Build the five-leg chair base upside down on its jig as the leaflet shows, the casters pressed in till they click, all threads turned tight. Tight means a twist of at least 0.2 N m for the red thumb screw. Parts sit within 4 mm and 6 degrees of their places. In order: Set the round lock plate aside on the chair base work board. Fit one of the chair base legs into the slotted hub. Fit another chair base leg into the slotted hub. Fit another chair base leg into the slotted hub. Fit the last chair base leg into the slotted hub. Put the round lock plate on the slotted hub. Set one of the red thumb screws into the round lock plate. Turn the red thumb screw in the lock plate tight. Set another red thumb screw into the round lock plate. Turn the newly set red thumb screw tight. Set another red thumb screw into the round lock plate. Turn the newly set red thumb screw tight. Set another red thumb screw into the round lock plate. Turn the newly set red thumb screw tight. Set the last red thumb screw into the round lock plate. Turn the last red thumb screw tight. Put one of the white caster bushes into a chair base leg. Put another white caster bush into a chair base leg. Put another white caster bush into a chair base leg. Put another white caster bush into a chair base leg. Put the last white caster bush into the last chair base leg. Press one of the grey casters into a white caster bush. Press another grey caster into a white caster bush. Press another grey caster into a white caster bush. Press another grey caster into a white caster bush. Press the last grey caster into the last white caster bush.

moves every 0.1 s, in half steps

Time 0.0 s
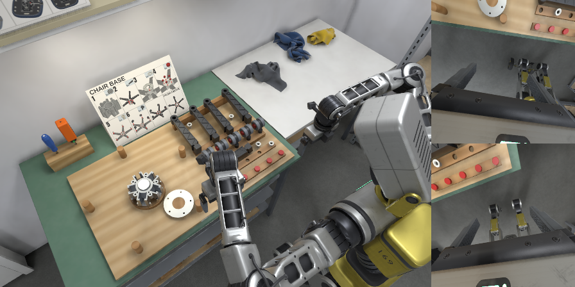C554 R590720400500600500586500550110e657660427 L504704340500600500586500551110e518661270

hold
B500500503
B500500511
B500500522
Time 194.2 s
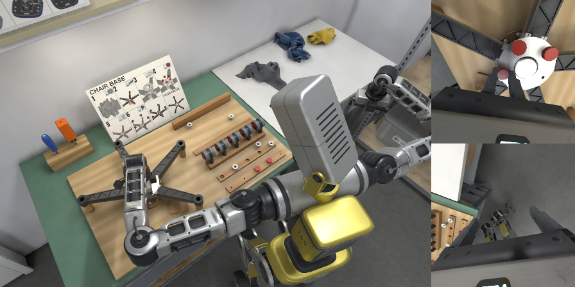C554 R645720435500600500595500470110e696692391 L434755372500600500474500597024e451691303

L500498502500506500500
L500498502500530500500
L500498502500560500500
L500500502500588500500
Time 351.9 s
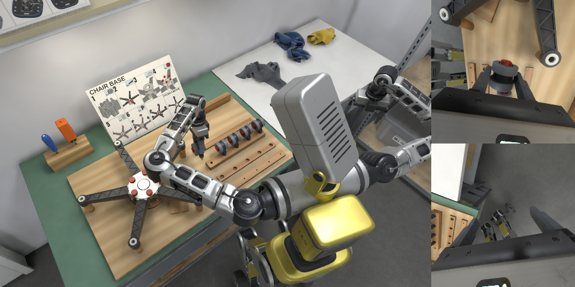C554 R645720435500600500595500470110e696691391 L479742414501596472462526588049e454690362

L395458452509548495500
L389468449508550497500
L387474449508552499500
L387480449506552499500
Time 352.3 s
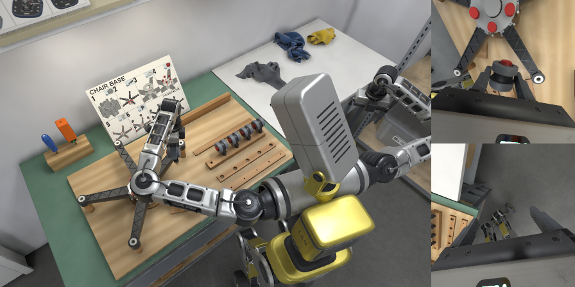C554 R645720435500600500595500470110e696691391 L455734403494598480498520598049e448689343

L387484447506552499500
L385486447506554501500
L385488449506554503500
L385492449504554504500
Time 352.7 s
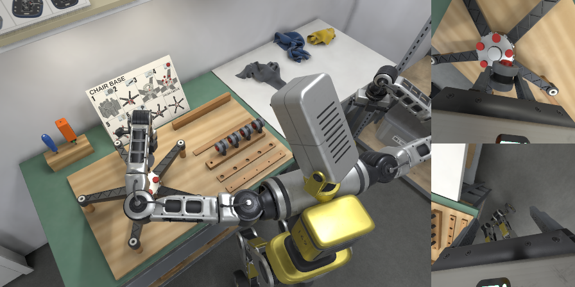C554 R645720435499600500595500470110e696691391 L430731391488599488537515592049e446691328

L385496449503554506500
L385498449503554506500
L385500449501554506500
L385502449501554508500
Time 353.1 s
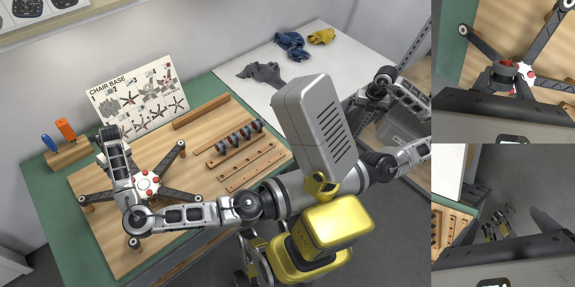C554 R645720435500600500595500470110e696691391 L404730380481598497570516570049e447692319

L387504451501552510500
L400506456499546510500
L416510464499540510500
L433512472499532510500
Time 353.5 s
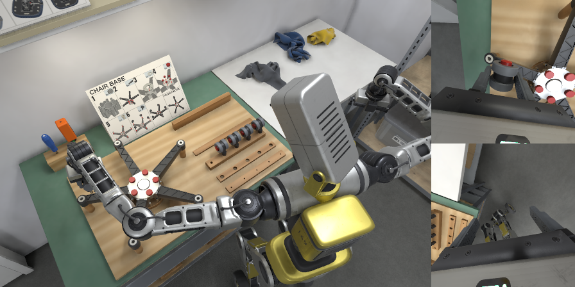C554 R645720435500600500595500470110e696691391 L382732369476597504589521541049e447692318

L448512480499524508500
L467512490500516504500
L482510496500508502500
L494506499500504502500
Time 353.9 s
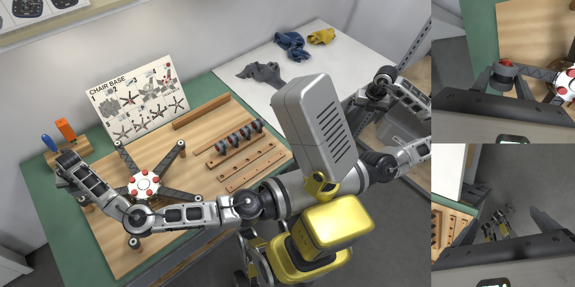C554 R645720435500600500595500470110e696691391 L374735366473596507592524530049e447692320

hold
hold
hold
L500502500
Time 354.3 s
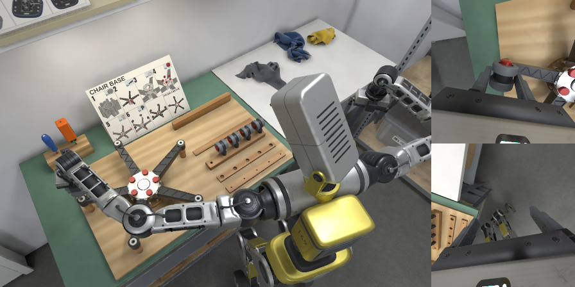C554 R645720435500600500595500470110e696691391 L374735366473596507593524529049e447692320

L502504500
L502508500
L502514500502500500500
L502520500
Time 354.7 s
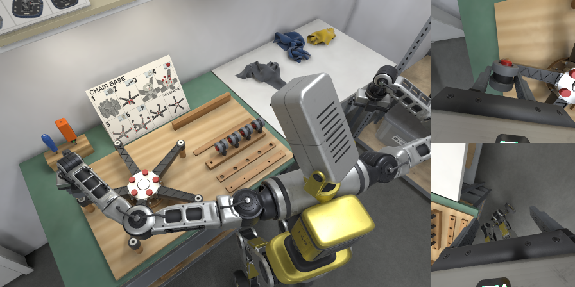C554 R645720435500600500595500470110e696691391 L374738366473596508593524529049e447693319

L500522498
L500518500
L500512500
L500512500
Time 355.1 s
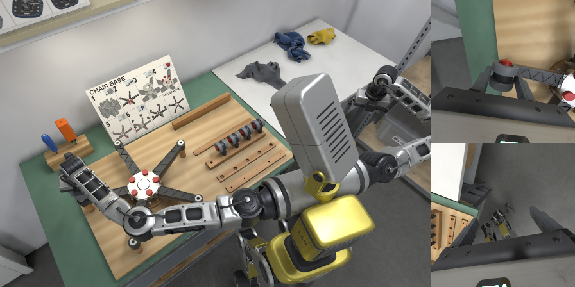C554 R645720435500600500595500470110e696691391 L374742366473596508593524529049e447694318

L500514500
L500514500
L498520502
L496524502
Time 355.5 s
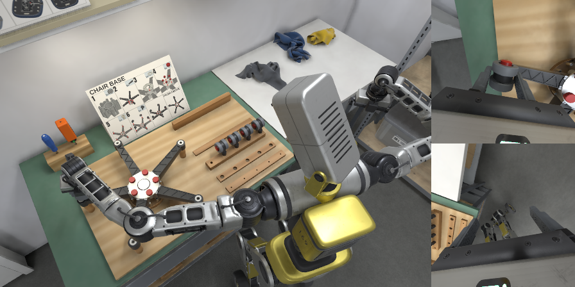C554 R645720435499600500595501470110e696691391 L374743366472596508592525529049e447694318

L496524500
L496524500
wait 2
L496522500
L496518500
L496512500
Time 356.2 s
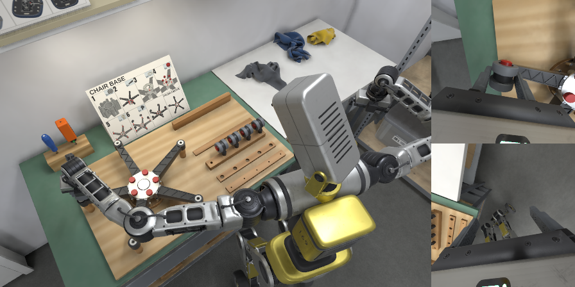C554 R645720435499600500595501470110e696691391 L374743366472596509592525529049e447694318

L498504500
L498498500
L500494500
L500490498
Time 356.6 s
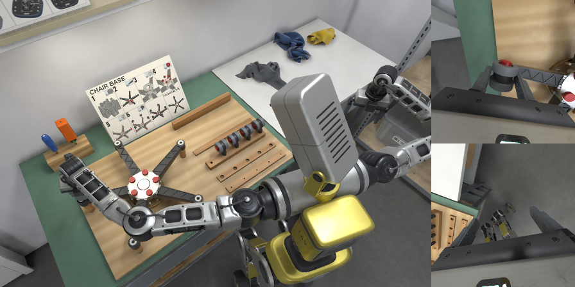C554 R645720435500600500595500470110e696691391 L374742366473596509593523529050e447694318

L500488496
hold
hold
hold
L500498498
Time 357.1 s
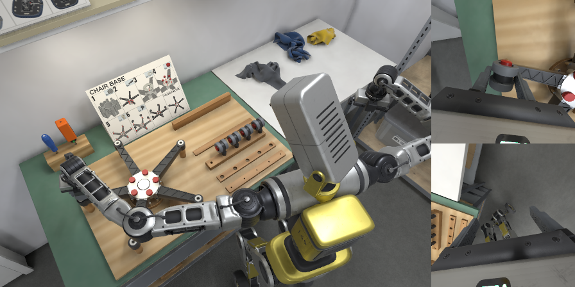C554 R645720435500600500595500470110e696691391 L374742366472596508592524529049e447694318

L500502498498502500516
L500502498
L500500498498500500500
hold
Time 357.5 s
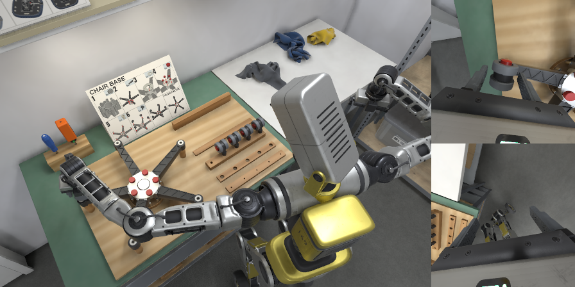C554 R645720435500600500595500470110e696691391 L374742365473596508593524529065e447694318

hold
L500492500
L500480500
L502460502
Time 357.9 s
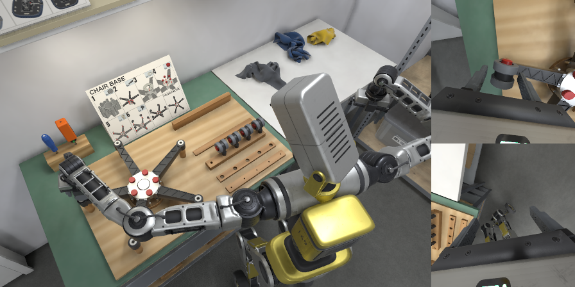C554 R645720435500600500595500470110e696691391 L374740365473596508593524529065e447693318

L511444505500504500500
L546450521496512496500
L582466540495522491500
L604482554493528491500
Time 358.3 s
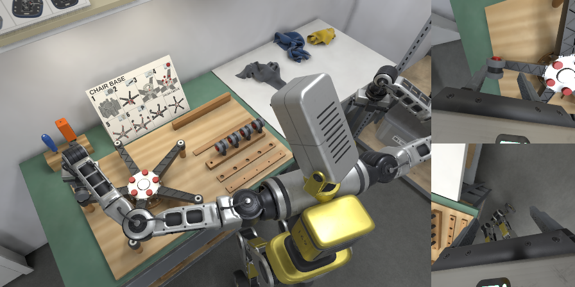C554 R645720435500600500595500470110e696691391 L384730370476597508596522520065e447692316

L618490560493530489500
L624496563495532487500
L624498563495534487500
L624502563495534487500
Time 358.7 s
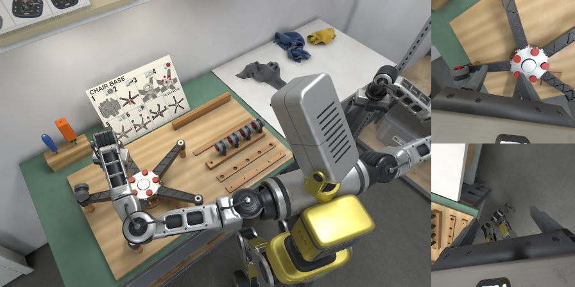C554 R645720435500600500595500470110e696691391 L410728383485599509599515496065e447692315

L626506563497534488500
L626506563497532488500e496496532
Re500498498 L626508563497532488500e495492542
L626510563500534486500
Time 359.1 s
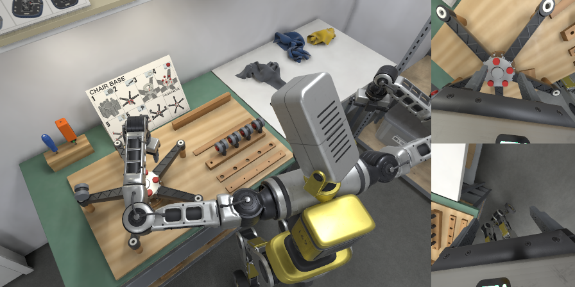C554 R645720435500600500595500470110e696691391 L434728395494599509596508474065e447692322

L624512563502534486500
L624514563501534488500
L624516563501534488500e504500569
L622520560503532488500e508498573
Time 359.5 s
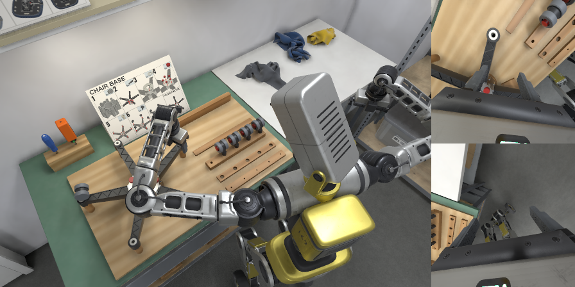C554 R645720435500600500595500470110e696691391 L465732411506599509585499447065e447692337

L620522560505532489500e511506576
L620528560505532489500e517512580
L616532560505530489500e523512581
L601536552505526491500e526514573
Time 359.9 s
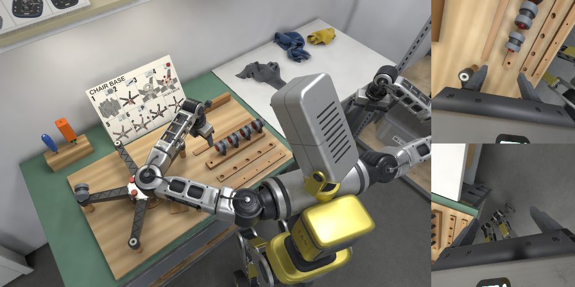C554 R645720435500600500595500470110e696691391 L491738424517598510570495428065e450694354

L582540542505522493500e524518557
L559542529505516494500
L538540520504510496500
L521532510502506498500
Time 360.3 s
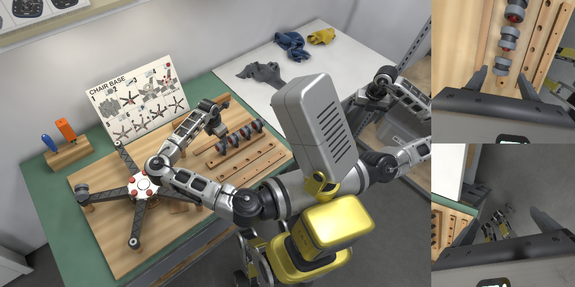C554 R645720435500600500595500470110e696691391 L505746431522597510560495420065e455698364

L507522505
L502512502
hold
hold
hold
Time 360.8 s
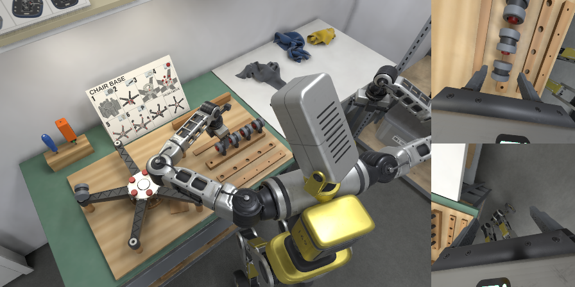C554 R645720435500600500595500470110e696691391 L507750431522597510559495419065e456699365

L498508498
L498518498500502498500
L498536498
L498550500
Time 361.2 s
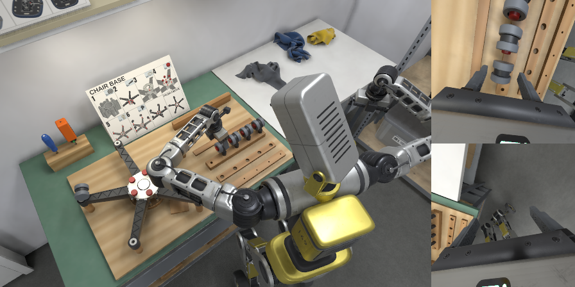C554 R645720435500600500595500470110e696691391 L506755431523597510558494419065e455701364

L498546498
L500532498
L500518500
L500508502
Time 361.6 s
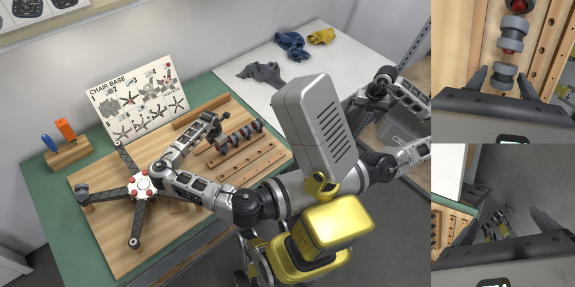C554 R645720435500600500595500470110e696691391 L506762431523597510558494419065e456704364

hold
hold
L500500500502500500460
L500500500500500500460
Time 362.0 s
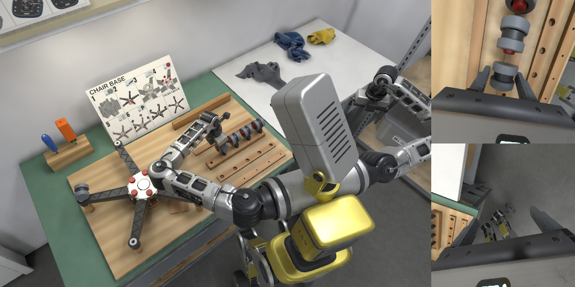C554 R645720435500600500595500470110e696691391 L506762431523597510558495419049e456705364

L500500498500500500460
L500500500500500500490
L500500500500500500490
L500500500500500500490
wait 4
L500494500
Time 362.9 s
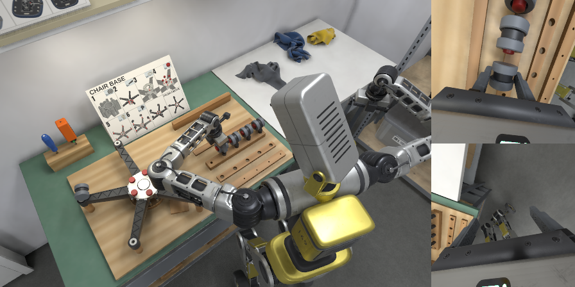C554 R645720435500600500595500470110e696691391 L506762431523597511558495419049e455705364

L500484500
L500466500
L498454498
L491442489500502500500e491472489
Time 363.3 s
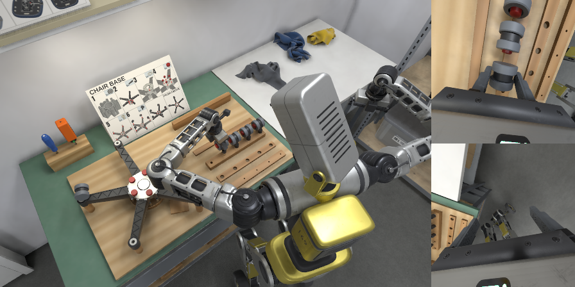C554 R645720435500600500595500470110e696691391 L506756431523597511558495419049e455702364

L481434476500506500500e486466478
L463434451500510500500
L447440432500512500500
L437450416500514500500
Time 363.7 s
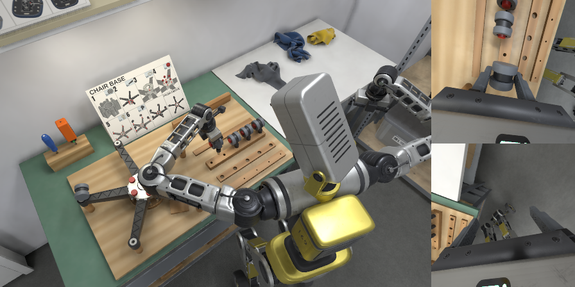C554 R645720435500600500595500470110e696691391 L498741421523597510553496415049e450696353

L430458407500516502500
L427466403500516502500
L425474399500516500500
L423480399500518500500
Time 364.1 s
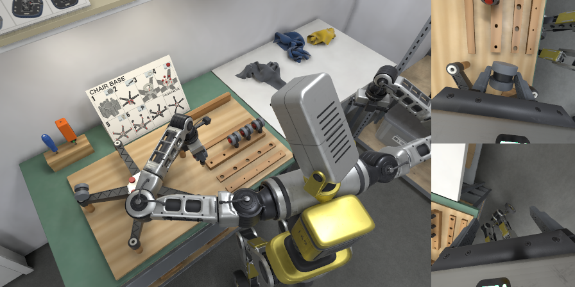C554 R645720435499600500595500470110e696691391 L484734403524597508544497410049e446694328

L421484398500518502500
L421488398500518502500
L423490397500518500500
L421492396500518500500e533500405
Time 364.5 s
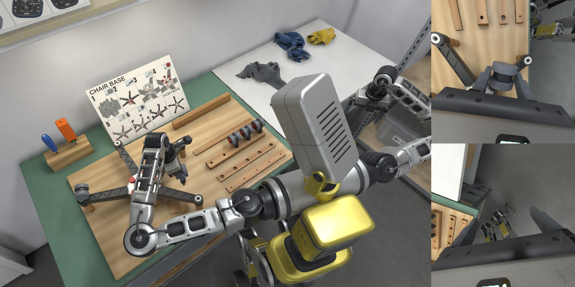C554 R645720435499600500595500470110e696691391 L465731377524597506529498404049e451692304

L421496398502518502500e538506416
L421500398502518502500e538506428
L421502396500516500500e539498438
L421504396500516500500e538480448
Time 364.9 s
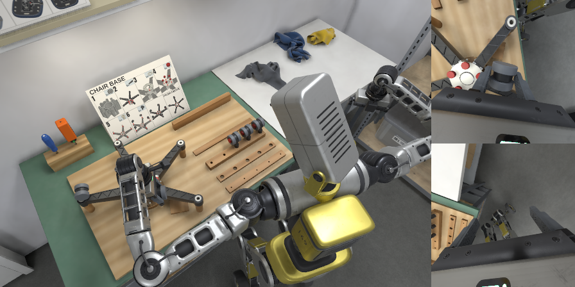C554 R645720435500600500595500470110e696691391 L448730355525597504517500401049e459693287

L423506399500518502500e537456456
L430508409500516502500e530458469
L440510425500512502500e520476480
L453512440500510502500e511480491
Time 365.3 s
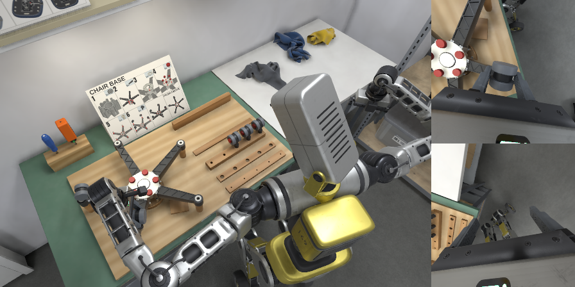C554 R645720435500600500595500470110e696691391 L433732335525597502505501400049e466686280

L463514453500508500500e509480495
L477512471500506500500e504488498
L488510484
L495506493
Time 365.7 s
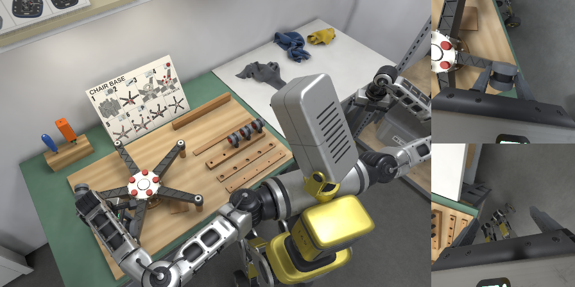C554 R645720435500600500595500470110e696691391 L427734328525597501500501400049e467683279

L498502498
hold
hold
L500502500
L500504500
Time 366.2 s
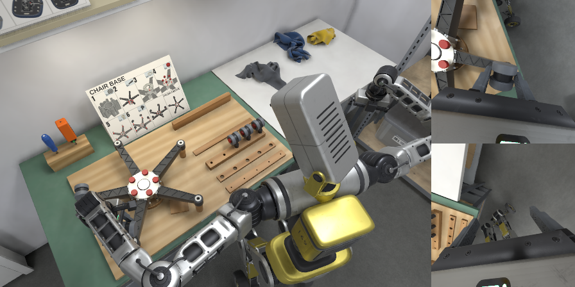C554 R645720435500600500595500470110e696691391 L427735328525597501501501400049e467683279

L500510500
L500514500
L500518500
L500522500
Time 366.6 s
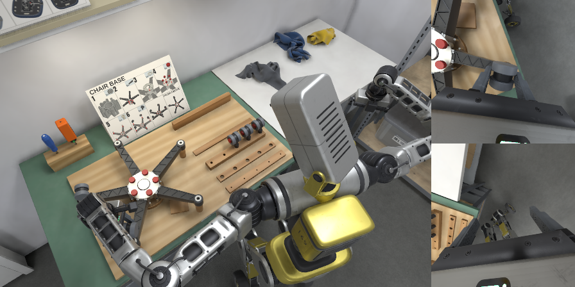C554 R645720435500600500595500470110e696691391 L427738328525597501501501400049e467683279

L500520500
L500514500
L500512500500500502500
L500514502
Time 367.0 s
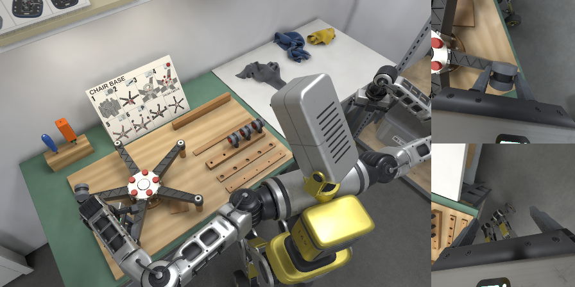C554 R645720435500600500595500470110e696691391 L427742328524597501501501400049e467683279

L502518500
L502524500
L502526500
L502528500
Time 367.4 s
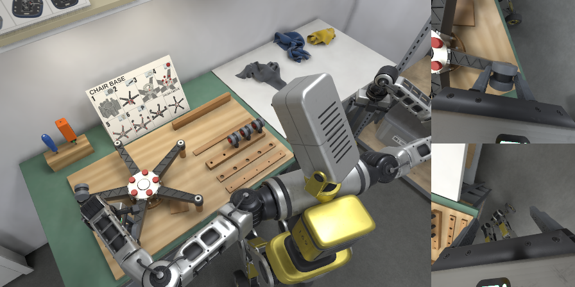C554 R645720435499600500595501470110e696691391 L427742328523597501501501400050e467683279

hold
hold
L500514500
L500506500
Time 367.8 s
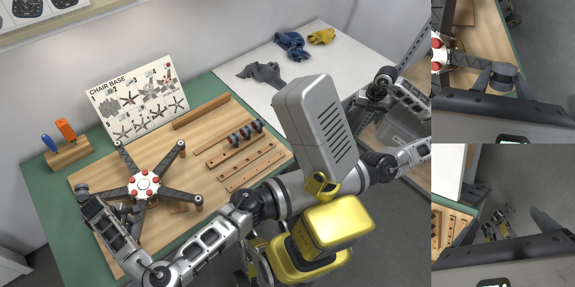C554 R645720435499600500595500470110e696692391 L427743328524597501500501400049e467684279

L498498500
L498494500
L498490500
L498490498
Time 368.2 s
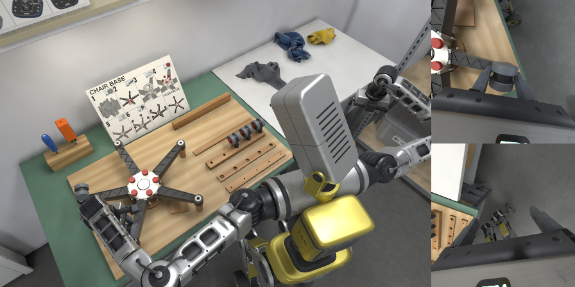C554 R645720435500600500595500470110e696692391 L427742328524597501500501400049e467684279

hold
hold
L500498500
hold
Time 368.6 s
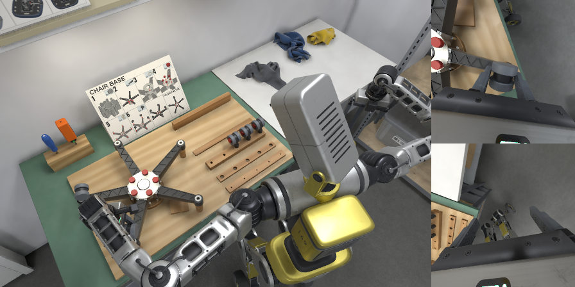C554 R645720435500600500595500470110e696691391 L427741328524597501501501400049e467683279

hold
L500498500
L500496500
L500496500
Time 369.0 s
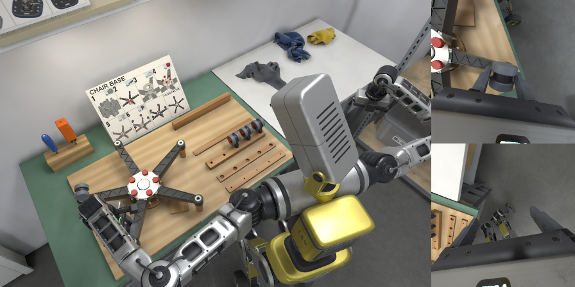C554 R645720435500600500595500470110e696691391 L427740328524597501501501400049e467683279

L500496500
hold
L500498500
hold
hold
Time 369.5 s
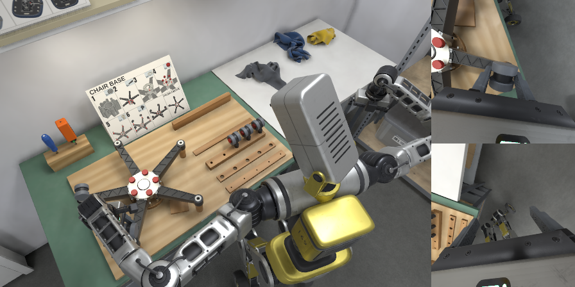C554 R645720435500600500595500470110e696691391 L427740328524597501501501400049e467683279

L500490500
L500482500
L500478500
L500478500
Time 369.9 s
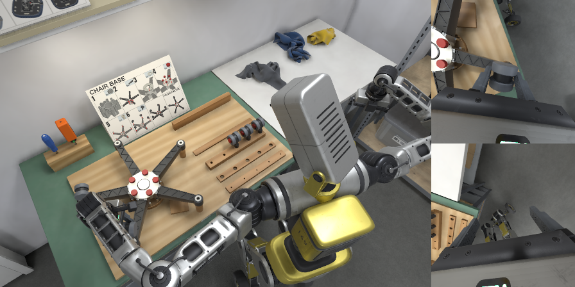C554 R645720435500600500595500470110e696691391 L427736328524597501501501400049e467683279

hold
L500496500
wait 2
L500502500
L500504500502500500500
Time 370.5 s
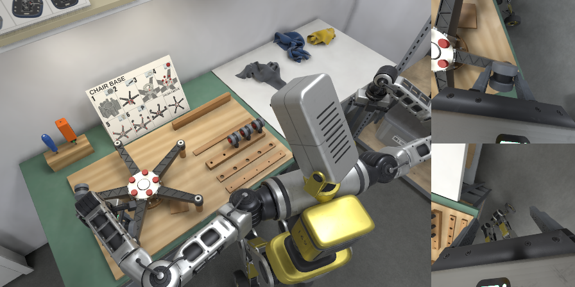C554 R645720435500600500595500470110e696691391 L427735328524597501501501400049e467683279

L500510500
L500514500
L500520500
L500524500
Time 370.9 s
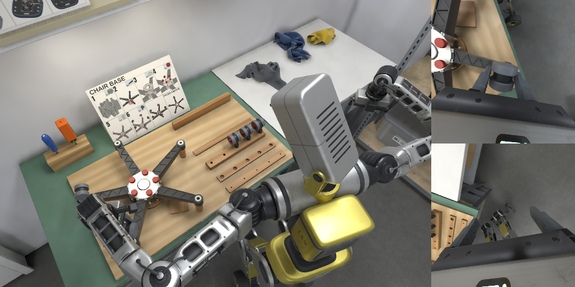C554 R645720435500600500595500470110e696691391 L427739328524597502501502400049e467683279

L500518500
L502512500
L502512500
L500516500
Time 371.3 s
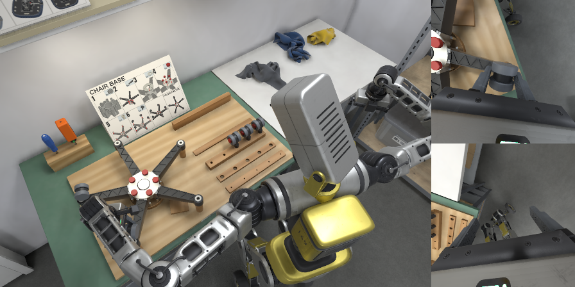C554 R645720435500600500595500470110e696691391 L427742328524597502501502400049e467683279

L500516500
L502522500
L502526500
L502528500500500498500
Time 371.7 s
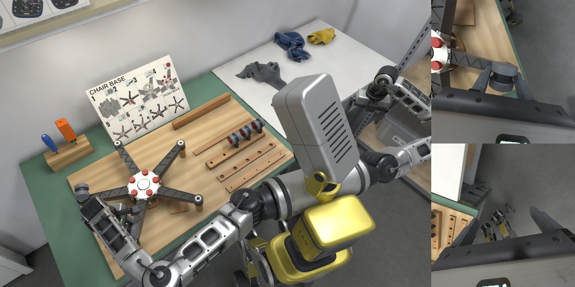C554 R645720435499600500595501470110e696691391 L427743328523597502501502400050e467683279

hold
L502524498
L500512498
L498500498
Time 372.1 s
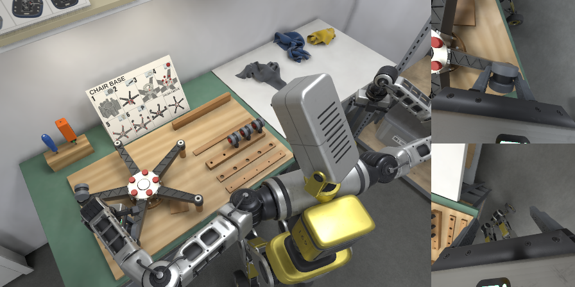C554 R645720435499600500595500470110e696692391 L427743328524597503501503400049e467684279

L498494498
L500488498
L500488498
L498486498
